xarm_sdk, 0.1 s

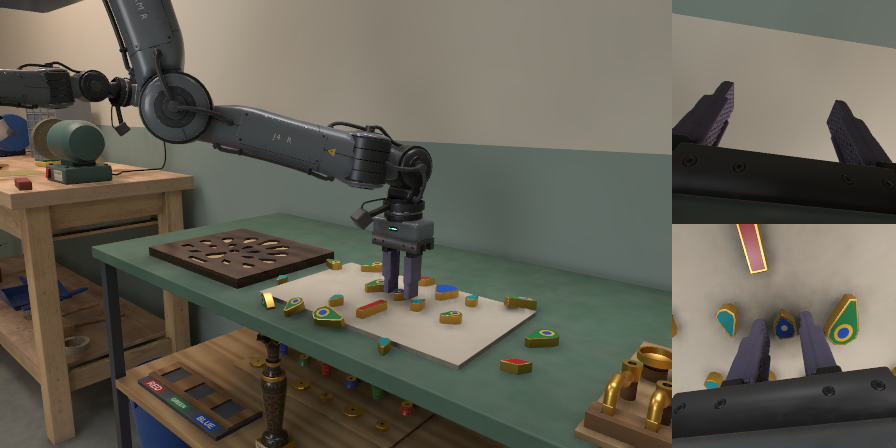R 389 -500 28, 0 0 -100, 5 100 0, 32. L 414 246 340, 98 -3 -17, 4 100 4, 94. Base. Camera -305 -985 323, 72 66 -21, 68 -74 1
right.set_servo_cartesian([388.7, -500.2, 28.2, -179.9, -0.1, 177.0])
right.set_gripper_position(291)
left.set_servo_cartesian([413.5, 245.9, 339.5, 166.4, 79.8, 164.5])
left.set_gripper_position(850)
base.move(0.0, 0.0, 0.0)

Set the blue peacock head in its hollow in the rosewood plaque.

right.set_servo_cartesian([388.3, -499.6, 28.5, -179.8, 0.0, 177.1])
right.set_gripper_position(1)
base.move(0.1, 0.0, 0.0)
